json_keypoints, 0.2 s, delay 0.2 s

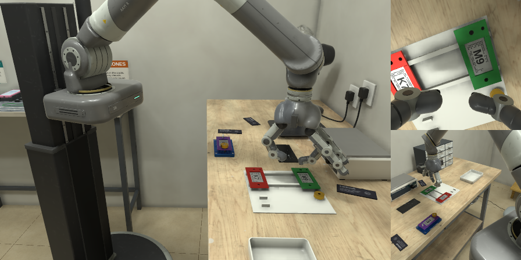R 696 3 76, 2 0 -100, 100 -7 2, 30, tips 0 -28 158, 30 125 157, 0 25 160, -30 125 157. Camera 705 -758 459, -33 87 -38, 94 35 -1
{"arm": {"points": [694.1, 3.5, 196.4, 671.7, 5.2, 75.9, 721.3, 1.7, 76.9], "thumb": [0.0, -27.9, 157.9], "index": [30.3, 124.9, 156.8], "middle": [0.0, 25.2, 159.8], "ring": [-30.3, 124.6, 156.9]}}

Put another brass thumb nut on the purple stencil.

{"arm": {"points": [768.1, -34.4, 181.1, 745.6, -45.5, 61.1, 790.6, -22.8, 61.1], "thumb": [0.0, -27.1, 157.3], "ring": [-30.3, 124.0, 156.7]}}
